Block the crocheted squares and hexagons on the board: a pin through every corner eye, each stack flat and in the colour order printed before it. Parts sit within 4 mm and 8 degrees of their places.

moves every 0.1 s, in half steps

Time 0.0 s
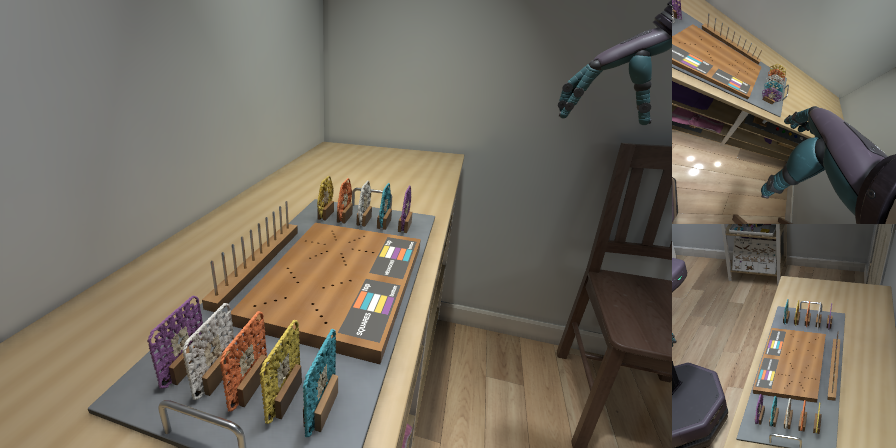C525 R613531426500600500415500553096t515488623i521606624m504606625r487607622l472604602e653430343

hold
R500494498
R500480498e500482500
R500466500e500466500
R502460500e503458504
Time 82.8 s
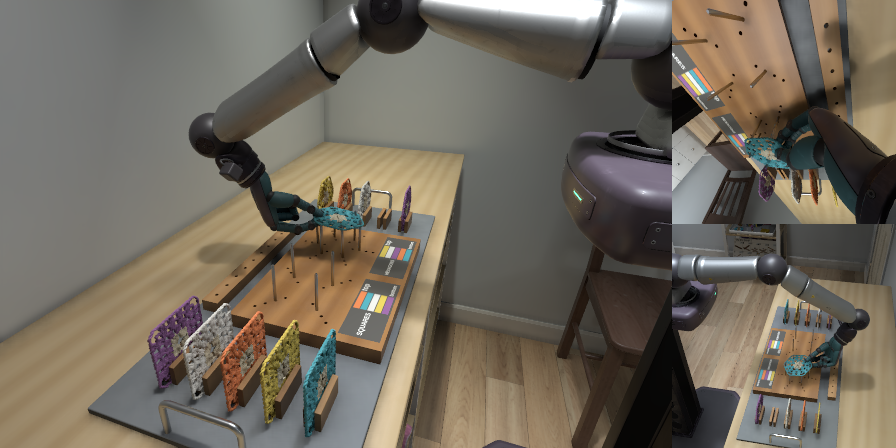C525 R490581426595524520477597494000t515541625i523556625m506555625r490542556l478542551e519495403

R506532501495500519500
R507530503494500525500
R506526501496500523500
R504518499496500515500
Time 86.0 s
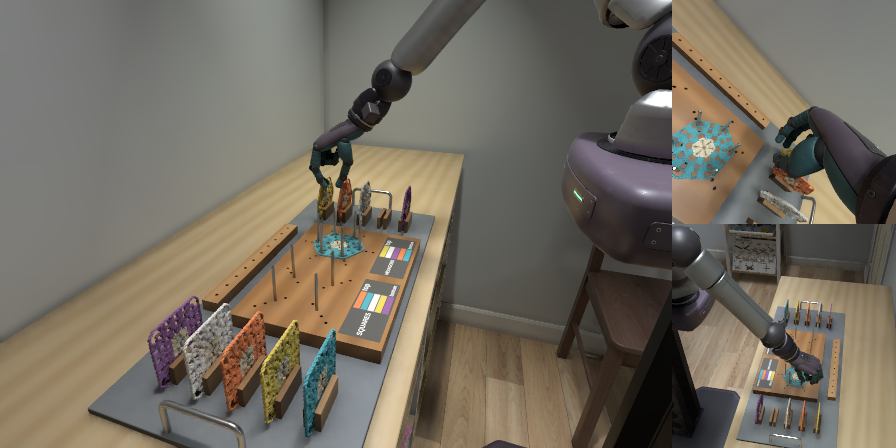C525 R498572457498600505402497519014t515532624i524562625m506561625r490540566l479539560e582453439

R547500616502524538500
R539516593501520530500
R529532564502514522500
R515546532
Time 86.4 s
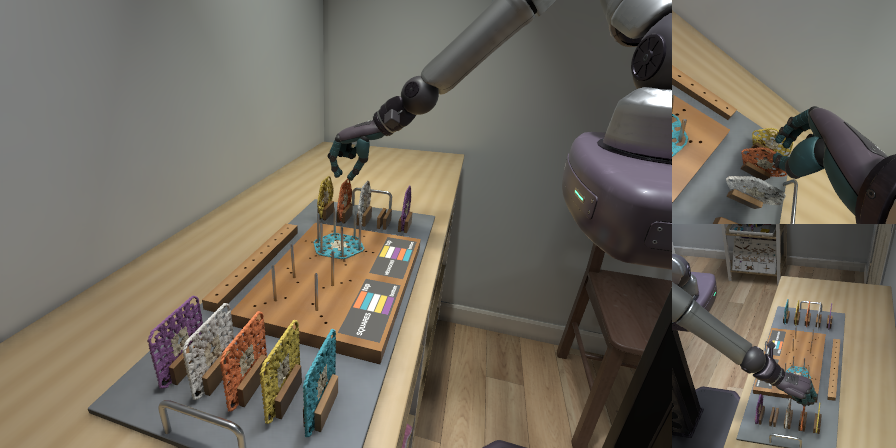C525 R504573474480598507407479530014t515532624i524562625m506561625r490540566l479539560e603468450

R506546511
R502530500
R502514498
hold
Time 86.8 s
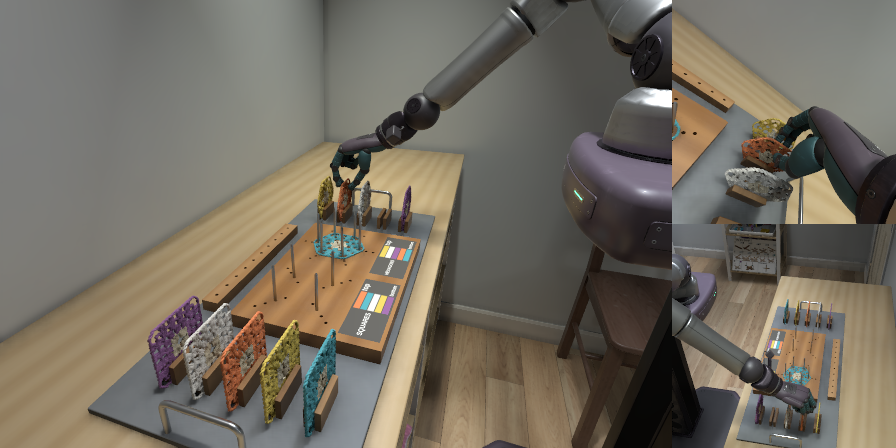C525 R505581477477597508408476532014t515532624i524562625m506561625r490540566l479539560e604475453

hold
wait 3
R499498496
R499498494
hold
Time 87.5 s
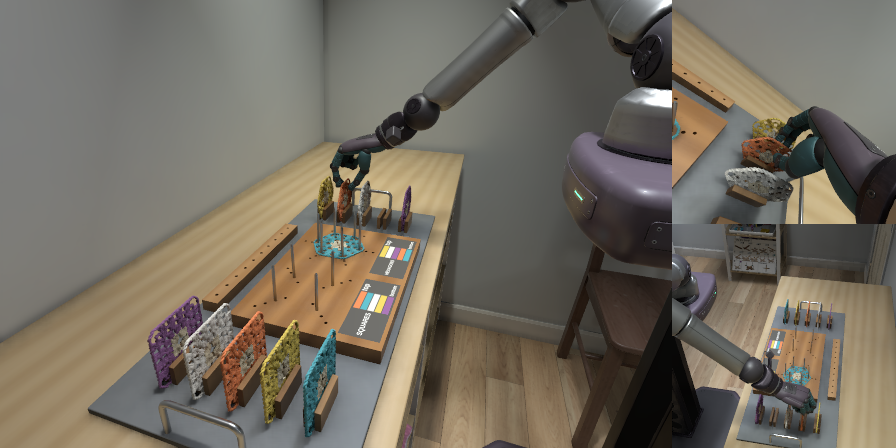C525 R505581476477597508408476532014t515532624i524562625m506561625r490540566l479539560e604475453

hold
R502496498
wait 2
R502498498t500504500i500496500m500495500
hold
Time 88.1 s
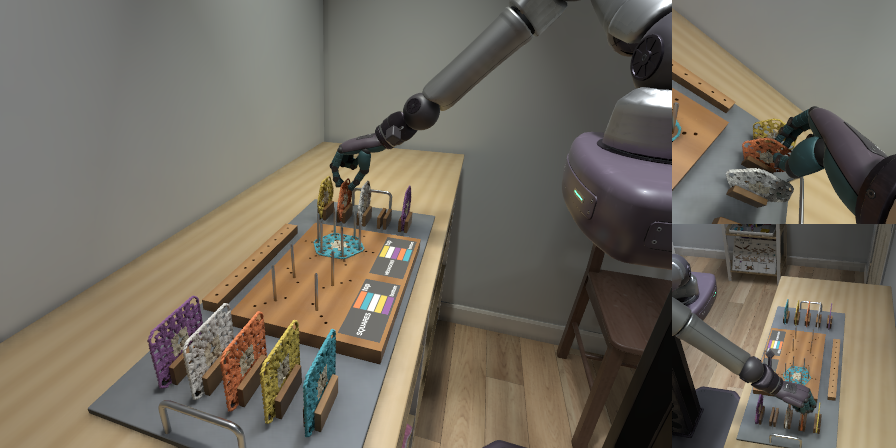C525 R505580476477597508408476532013t515533624i524561625m506560625r490540566l479539560e604474453

Ri500495500m500495500
Rt500503500i500495500m500495500
Rt500503500i500495500m500495500
Rt500503500i500495500m500495500
